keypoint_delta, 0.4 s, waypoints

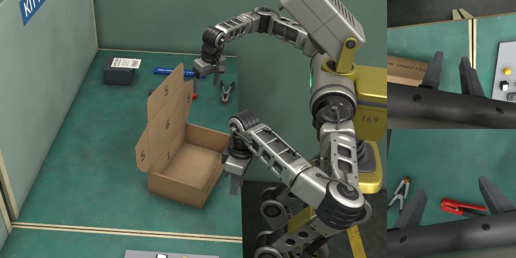R 72 895 1432, -7 99 7, -79 -2 -61, 79. L 142 876 901, -1 100 0, -39 0 -92, 26. Base. Camera 1028, 2 60 80, 100 -3 0

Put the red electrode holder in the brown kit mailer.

R455505550534501415494501553 L500501500501500499501500499
